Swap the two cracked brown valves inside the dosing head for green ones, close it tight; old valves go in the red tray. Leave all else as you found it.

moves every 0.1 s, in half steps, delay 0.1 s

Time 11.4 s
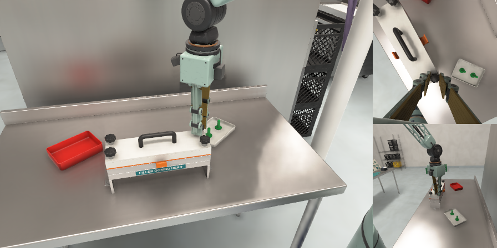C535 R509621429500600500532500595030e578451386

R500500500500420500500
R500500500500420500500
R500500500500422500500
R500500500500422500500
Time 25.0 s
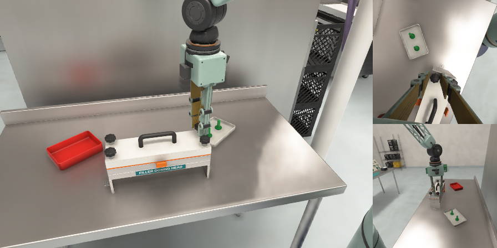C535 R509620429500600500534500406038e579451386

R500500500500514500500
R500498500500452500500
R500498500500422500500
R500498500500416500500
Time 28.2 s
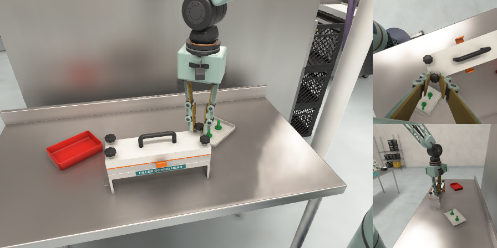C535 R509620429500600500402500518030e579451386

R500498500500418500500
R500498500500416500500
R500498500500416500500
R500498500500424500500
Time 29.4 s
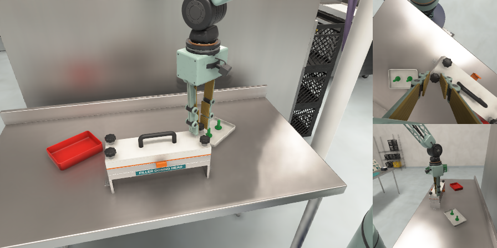C535 R509620429500600500424500435040e579451386

R500500500500584500500
R500500500500584500500
R500500500500582500500
R500500500500582500500
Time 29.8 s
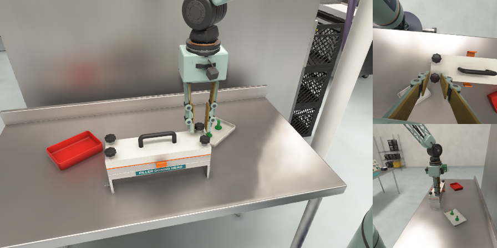C535 R509620429500600500400500490038e579451386

R500500500500584500500
R500500500500582500500
R500500500500582500500
R500500500500582500500
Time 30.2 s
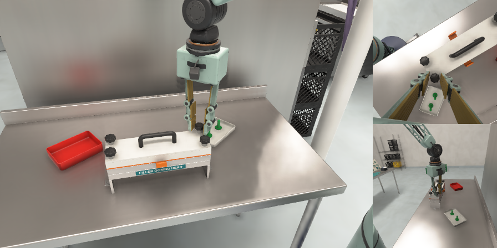C535 R509620429500600500413500550038e579451386

R500500500500582500500
R500500500500582500500
R500500500500582500500
R500500500500584500500
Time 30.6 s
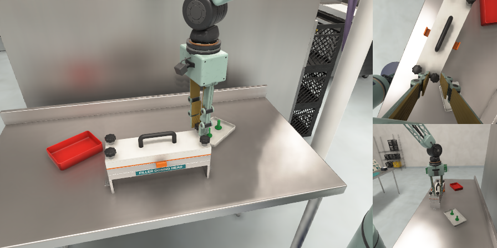C535 R509620429500600500458500591038e579451385

R500500500500582500500
R500500500500582500500
R500500500500584500500
R500500500500584500500
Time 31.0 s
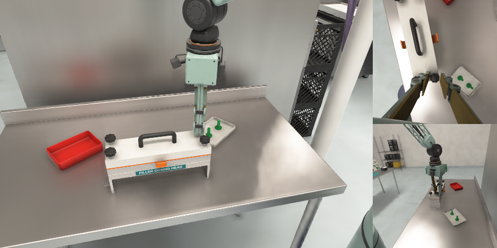C535 R509620429500600500518500598038e579451385

R498500501500582500500
R498500501500582500500
R500500500500582500500
R502500499498582501500
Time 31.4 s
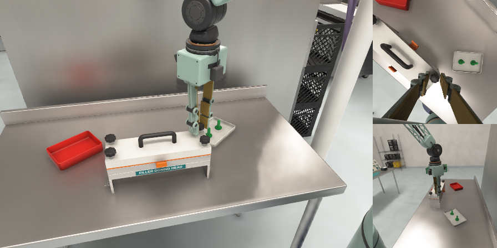C535 R509620429500600501572500569038e579451385

R500500500498582501500
R500500500500582500500
R500500500500584500500
R500500500500582500500
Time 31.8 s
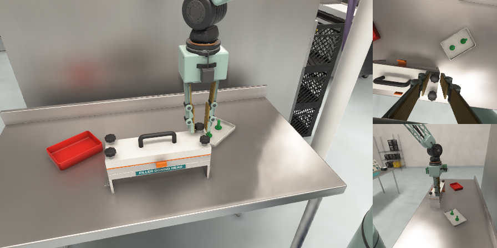C535 R509620429500600500599500515038e579451386

R500500500500582500500
R500500500500582500500
R500500500500582500500
R500500500500584500500
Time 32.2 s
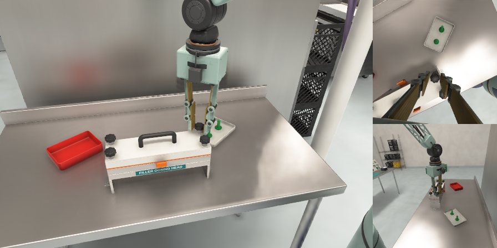C535 R509620429500600500589500455038e579451386

R500500500500584500500
R500500500500582500500
R500500500500582500500
R500500500500582500500
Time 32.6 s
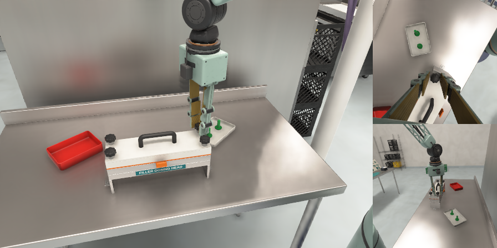C535 R509620429500600500547500412038e579451386

R500500500500572500462
R500500500500514500500
R500500500500452500500
R500500500500422500500
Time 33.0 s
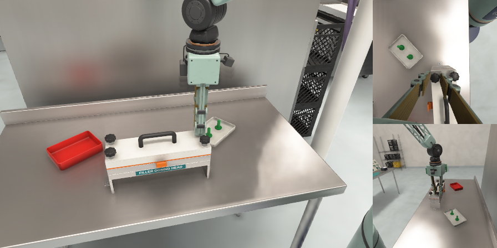C535 R509620429500600500507500400033e579451386

R500500500500416500500
R500500500500416500500
R500500500500416500500
R500500500500416500500
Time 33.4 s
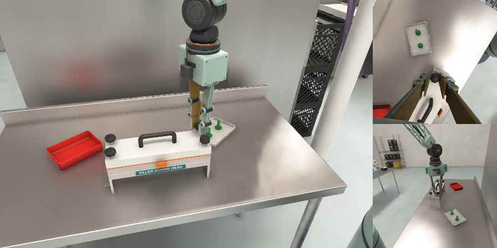C535 R509620429500600500562500421030e579451386

R500500500500418500500
R500500500500418500500
R500500500500416500500
R500500500500416500500
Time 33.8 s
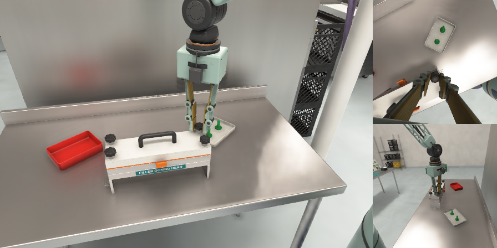C535 R509620429500600500596500472030e579451385

R500500500500418500500
R500500500500418500500
R500500500500418500500
R500500500500418500500
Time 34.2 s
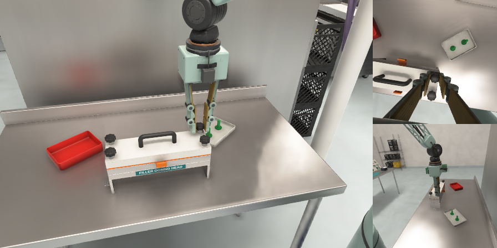C535 R509620429500600500594500533030e579451385

R500500500500416500500
R500500500500416500500
R500500500500418500500
R500500500500418500500
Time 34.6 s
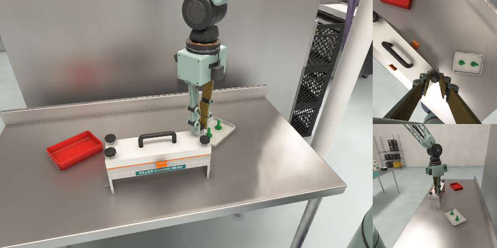C535 R509620429500600500558500582030e579451385

R500500500500418500500
R500500500500418500500
R500500500500416500500
R500500500500416500500
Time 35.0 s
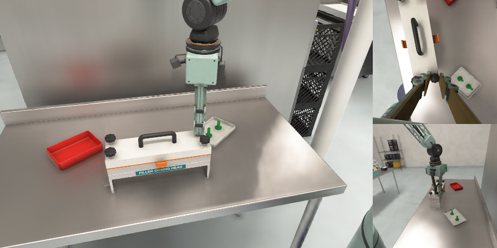C535 R509620429500600500500500600030e579451386

R500500500500418500500
R500500500500418500500
R500500500500418500500
R500500500500418500500
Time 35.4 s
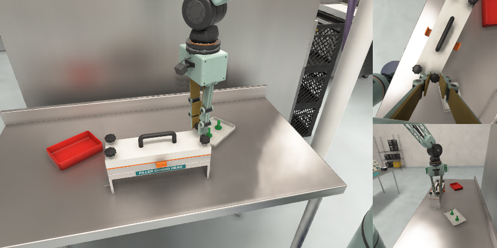C535 R509620429500600500442500582030e579451386

R500500500500418500500
R500500500500416500500
R500500500500416500500
R500500500500418500500
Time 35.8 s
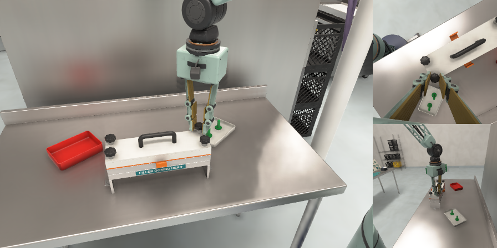C535 R509620429500600500406500533030e579451386

R500500500500418500500
R500500500500418500500
R500500500500418500500
R500500500500418500500
